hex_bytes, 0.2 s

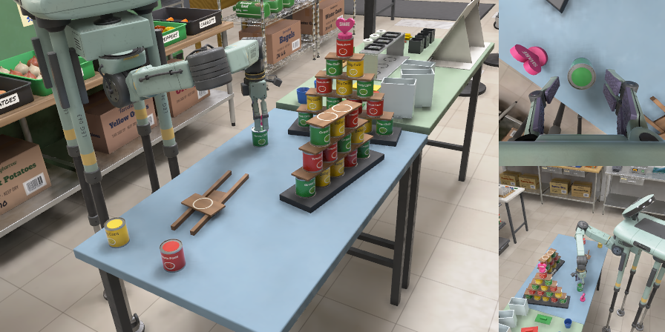R -23 683 1541, 0 100 0, 20 0 -98, 76. Base. Camera 769, -4 48 87, 100 8 0

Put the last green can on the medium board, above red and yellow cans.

7FE7FE85C8008008005DA800800800
